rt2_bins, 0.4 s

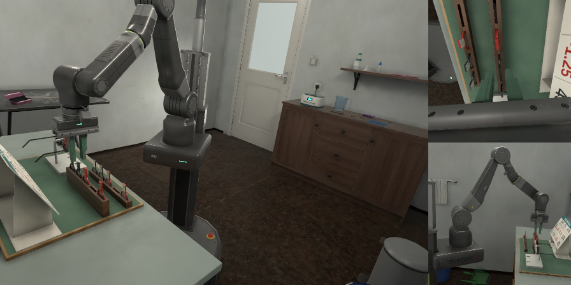R 526 -178 948, 0 0 -100, 83 -55 0, 18. Camera 1190 300 1311, -93 -11 -35, -16 98 12

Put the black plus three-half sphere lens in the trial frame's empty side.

0 128 128 117 128 128 128 213
